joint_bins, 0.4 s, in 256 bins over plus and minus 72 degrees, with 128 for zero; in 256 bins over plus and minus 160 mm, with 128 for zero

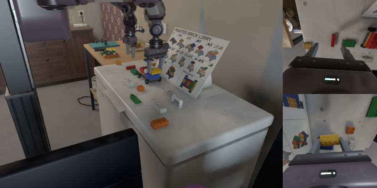R joints 92 25 -110 83 -71 4 51, 525 -122 93, 0 0 -100, -99 -13 0, 62. L joints 99 32 -120 88 -65 8 -35, 520 186 94, 0 0 -100, -2 -100 0, 76. Torso joints 812. Base. Camera 6 -997 475, 40 79 -46, 89 -45 0

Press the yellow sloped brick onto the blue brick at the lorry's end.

125 116 128 117 129 130 142 119 129 128 128 128 128 128 128 177 126 128 128 128
